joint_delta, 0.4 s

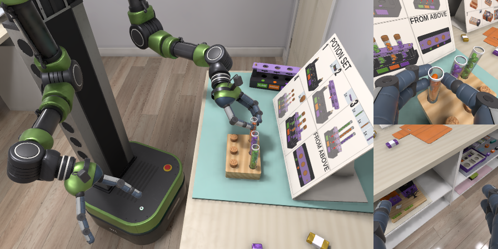R joints 59 -19 116 62 -94 33, 401 -419 90, 76 -20 -62, -26 -97 0, 126, tips 0 -75 146, 12 74 147, -12 74 147. L joints -15 2 95 59 -55 42, 622 -17 114, 84 -31 -45, -35 -94 0, 13, tips 0 16 144, 12 -13 146, -12 -16 146. Torso joints 648. Base. Camera 753 -617 705, -37 61 -70, 89 44 -8

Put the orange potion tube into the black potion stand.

R500500501500500500500i500500500m500500500 L533485615442450604487t500491496i500507497m500510497 B500500500
